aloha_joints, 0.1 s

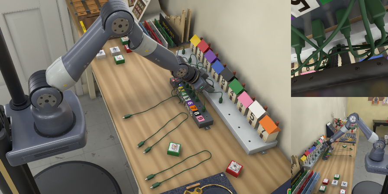R joints 3 53 79 -2 1 2, 721 -36 902, 72 -4 -69, 6 100 0, 11. Torso joints 511. Base. Camera 117 -913 1848, 24 68 -70, 94 -33 0
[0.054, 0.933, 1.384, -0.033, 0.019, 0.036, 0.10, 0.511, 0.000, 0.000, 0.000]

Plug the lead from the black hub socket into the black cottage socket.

[0.053, 0.962, 1.372, -0.090, 0.021, 0.094, 0.00, 0.511, 0.000, 0.000, 0.000]
